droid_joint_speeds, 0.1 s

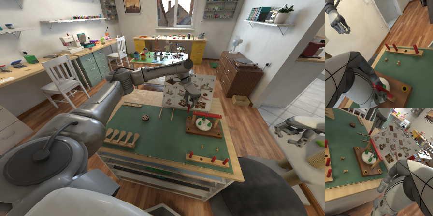R joints 75 84 -75 115 107 -45 -17, 603 -302 241, 0 0 -100, 52 85 0, 6, tips 17 35 123, 18 67 124, 7 47 80, -11 44 71. L joints 74 46 -60 80 116 -78 -63, 675 131 203, -1 0 -100, 30 95 0, 2, tips 16 -37 134, 17 -62 136, 7 -49 68, -11 -46 60. Torso joints 722. Base. Camera 131 39 648, 66 35 -66, 47 -88 0

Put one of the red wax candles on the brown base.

[0.00, 0.00, 0.00, 0.01, -0.01, 0.01, 0.01, 0.94, 0.000, 0.000, 0.000, 0.000, 0.000, 0.000, 0.000, 0.000, 0.000, 0.000, 0.000, 0.000, 0.07, -0.54, 0.04, -1.12, -0.18, -0.12, -0.38, 1.00, 0.000, 0.000, 0.000, 0.000, 0.000, 0.000, 0.000, 0.000, 0.000, 0.000, 0.000, 0.000, 0.004, 0.000, 0.000, 0.00]
